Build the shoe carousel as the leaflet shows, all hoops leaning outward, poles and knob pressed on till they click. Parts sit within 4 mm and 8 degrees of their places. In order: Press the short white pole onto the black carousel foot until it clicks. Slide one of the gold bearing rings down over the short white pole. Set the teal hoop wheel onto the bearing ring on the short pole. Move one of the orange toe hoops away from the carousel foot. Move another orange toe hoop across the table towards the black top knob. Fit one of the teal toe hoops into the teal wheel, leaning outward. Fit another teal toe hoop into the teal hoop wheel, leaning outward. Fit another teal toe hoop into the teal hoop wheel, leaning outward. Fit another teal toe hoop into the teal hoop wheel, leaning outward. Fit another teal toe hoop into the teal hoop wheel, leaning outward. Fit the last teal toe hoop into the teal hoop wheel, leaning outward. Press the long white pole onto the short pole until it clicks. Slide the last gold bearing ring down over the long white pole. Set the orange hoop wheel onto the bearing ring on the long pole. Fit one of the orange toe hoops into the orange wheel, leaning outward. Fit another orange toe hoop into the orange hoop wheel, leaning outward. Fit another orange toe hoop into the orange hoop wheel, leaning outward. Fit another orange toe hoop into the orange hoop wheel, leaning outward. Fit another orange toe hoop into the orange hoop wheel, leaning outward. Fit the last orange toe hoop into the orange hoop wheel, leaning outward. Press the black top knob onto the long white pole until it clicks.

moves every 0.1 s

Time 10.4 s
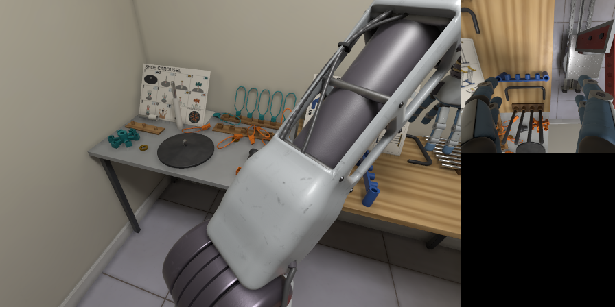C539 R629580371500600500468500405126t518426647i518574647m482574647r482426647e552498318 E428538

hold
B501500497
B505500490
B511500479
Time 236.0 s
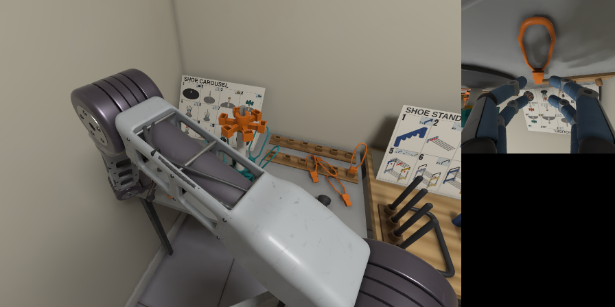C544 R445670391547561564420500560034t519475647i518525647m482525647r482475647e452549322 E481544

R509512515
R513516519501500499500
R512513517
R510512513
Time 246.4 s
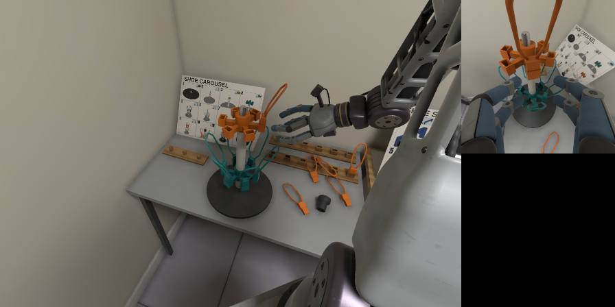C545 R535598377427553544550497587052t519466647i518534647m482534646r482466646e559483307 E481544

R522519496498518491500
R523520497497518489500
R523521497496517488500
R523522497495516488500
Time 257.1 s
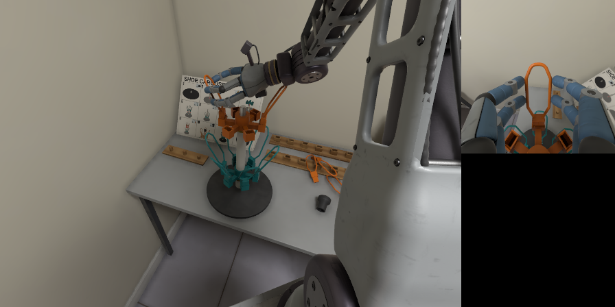C544 R485575390411540522523498597044t519471647i518531647m482530647r482470647e537481311 E481544

Rt500499500i500501500m500501500r500499500
Rt500499500i500502500m500502500r500498500
Rt500495500i500505500m500505500r500495500
Rt500494500i500505500m500505500r500495500
Ri500503500
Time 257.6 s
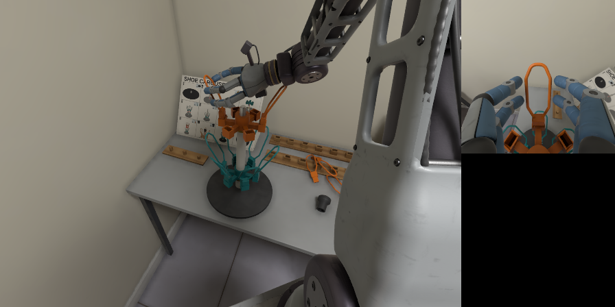C544 R485575390411540522523498597050t519467647i518534647m482533647r482467647e537481311 E481544

hold
hold
Rt500500499
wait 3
R511489500502501500500
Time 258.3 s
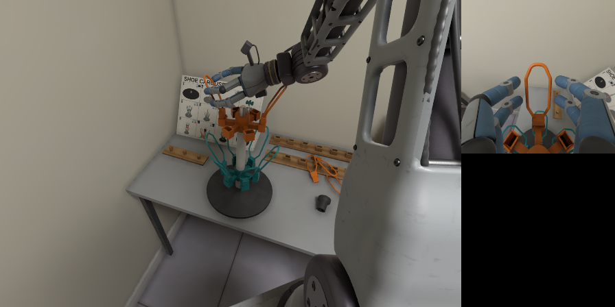C545 R485575390411540522523498597055t519464646i518536647m482536647r482465647e537481311 E481544

R520477503504502501500
R523465514508505502500
R519463527511508503500
R525464532512511504500
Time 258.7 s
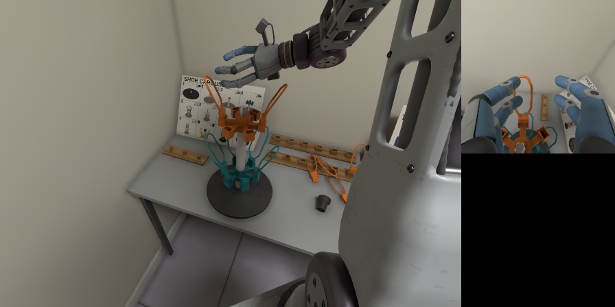C544 R494561397412534533531487594055t519464646i518536647m482536647r482464647e540478305 E481544

R534472531510514505500
R545483526507516506500
R551493521504517506500
R555504515502518506500
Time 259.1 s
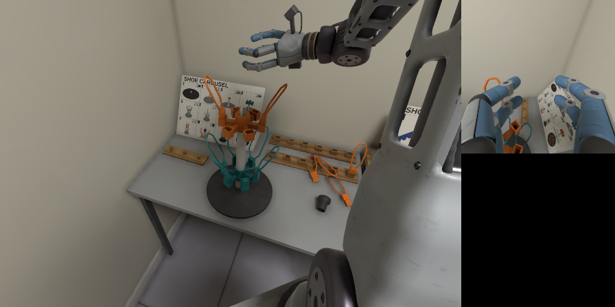C545 R513555408420523555552482584055t519464646i518536647m482536647r482464647e544478304 E481544

R556512510500519506500
R555519506499519506500
R553523504498519506500
R551526501497519505500
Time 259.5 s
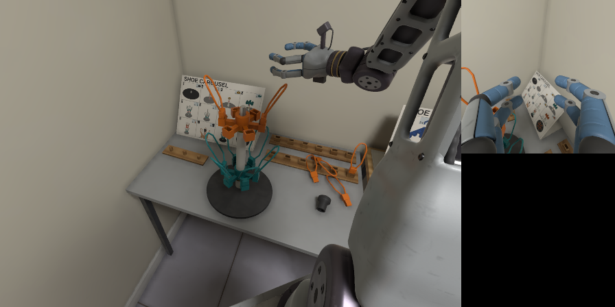C545 R533561410433518571571488570055t519464646i518536647m482536647r482464647e552480305 E481544

R551529500496518505500
R549531498496518505500
R548534497496518505500
R546534496496518504500
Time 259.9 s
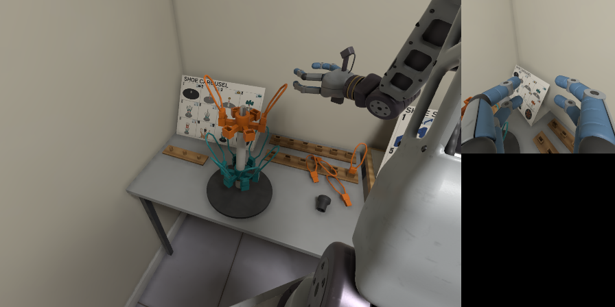C544 R557575410454519587588498547055t519464646i518536647m482536647r482464647e560484309 E481544

R545536496496518504500
R543537495496517503500
R543539494495517502500
R542540494495517502500
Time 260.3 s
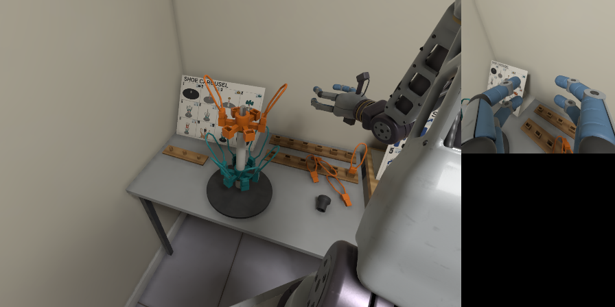C544 R575591408475522594597504525055t519464646i518536647m482536647r482464647e568490314 E481544

R541540493495516502500
R540542494495516501500
R539542493495516500500
R538544493495515500500
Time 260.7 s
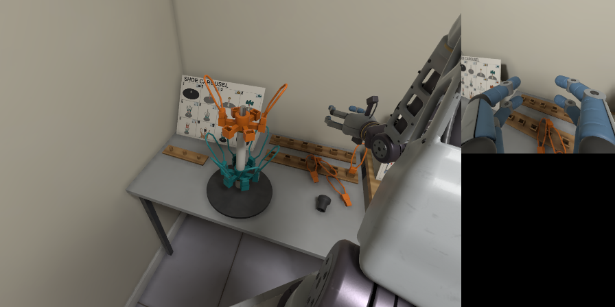C545 R590606405493528596600507506055t519464646i518536647m482536647r482464647e577499320 E481544

R538543492495515500500
R536544493494514499500
R535545493494514499500
R535546493494514499500
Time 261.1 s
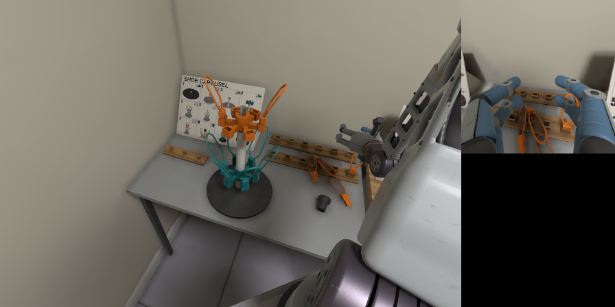C544 R607627402514536592598506483055t519464646i518536647m482536647r482464647e585510327 E481544

R534546492495513498500
R532546493495512497500
R530545494495512497500
R524537496496510498500
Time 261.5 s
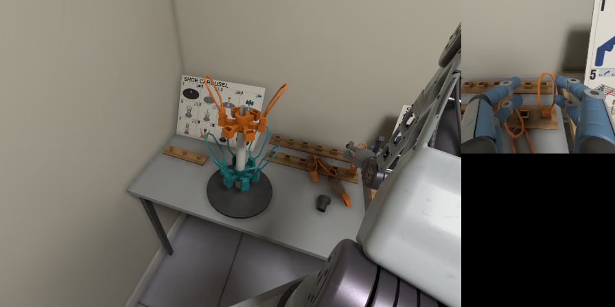C545 R621646399530541586594501467055t519464646i518536647m482536647r482464647e592524333 E481544

R517528498497507498500
R509515500
R503505500
hold
